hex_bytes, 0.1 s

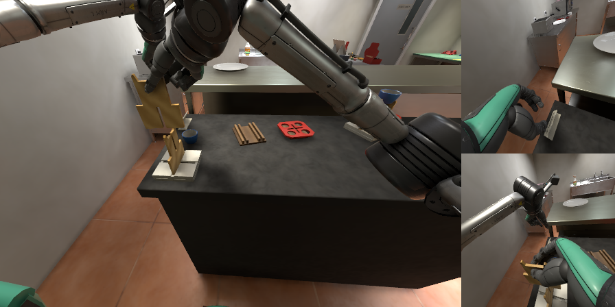R -160 92 331, -76 65 5, 7 0 100, 2, tips 15 38 125, 24 54 126, 6 55 125, -10 43 56, -22 42 51. L -197 136 582, 24 95 20, 70 -2 -71, 26, tips 15 -26 124, 24 -67 126, 6 -68 125, -10 -40 66, -22 -39 59. Base. Head 8 34. Camera 1332, -1 64 77, 100 1 0

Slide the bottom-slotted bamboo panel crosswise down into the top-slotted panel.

7CB80E81C80181C801FFF800800800800800800800800800800800800800800800800800800800800800BA9800800800800800800800800800800800800800800800800800800800800
